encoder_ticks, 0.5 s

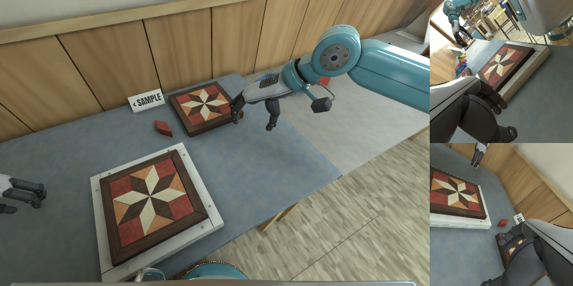R joints 85 45 -75 108 90 -62 -10, 473 -99 171, 0 1 -100, 34 94 1, 70, tips 15 4 124, 21 89 125, 4 90 125. L joints 69 109 -84 115 130 -56 -84, 283 430 101, 0 0 -100, -34 94 0, 35, tips 15 -22 124, 21 -71 125, 4 -72 125. Torso joints 310. Base. Camera 142 0 517, 61 0 -80, 0 -100 0
3018,2556,1190,3272,3073,1348,1938,70,15,4,124,21,89,125,4,90,125,2830,3286,1091,3354,3528,1408,1095,35,15,-22,124,21,-71,125,4,-72,125,310,0,0,2048

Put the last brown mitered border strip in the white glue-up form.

done
